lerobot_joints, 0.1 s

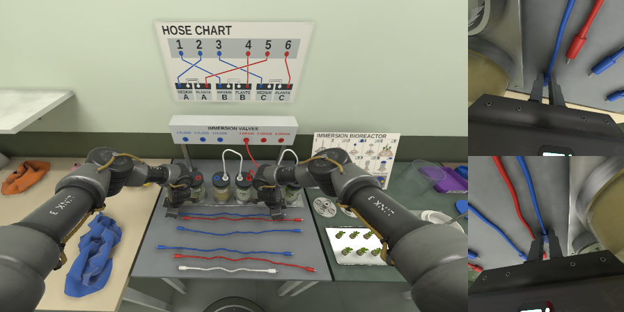R joints 72 4 -126 63 -69 -12 69, 516 -216 15, 3 -38 -92, 100 -1 4, 12. L joints 72 14 -126 68 -65 -16 60, 524 294 15, 5 38 -92, -100 2 -4, 12. Torso joints 885. Base. Head 0 45. Camera 130 0 784, 71 0 -70, 0 -100 0
{"right_j1.pos": 71.6, "right_j2.pos": 3.8, "right_j3.pos": -126.2, "right_j4.pos": 63.3, "right_j5.pos": -68.9, "right_j6.pos": -12.2, "right_j7.pos": 68.6, "right_grip.pos": 11, "left_j1.pos": 72.4, "left_j2.pos": 14.0, "left_j3.pos": -125.6, "left_j4.pos": 67.6, "left_j5.pos": -65.4, "left_j6.pos": -15.8, "left_j7.pos": 60.3, "left_grip.pos": 11, "t1.pos": 884.7, "forward.pos": 0.0, "left.pos": 0.0, "turn_left.pos": 0.0, "pan.pos": -0.1, "tilt.pos": 44.8}

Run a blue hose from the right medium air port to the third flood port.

{"right_j1.pos": 74.0, "right_j2.pos": 5.6, "right_j3.pos": -123.9, "right_j4.pos": 68.9, "right_j5.pos": -71.2, "right_j6.pos": -12.6, "right_j7.pos": 72.0, "right_grip.pos": 0, "left_j1.pos": 75.1, "left_j2.pos": 15.4, "left_j3.pos": -124.3, "left_j4.pos": 74.1, "left_j5.pos": -67.9, "left_j6.pos": -17.1, "left_j7.pos": 62.6, "left_grip.pos": 0, "t1.pos": 884.6, "forward.pos": -0.2, "left.pos": 0.0, "turn_left.pos": 0.0, "pan.pos": -0.1, "tilt.pos": 44.8}
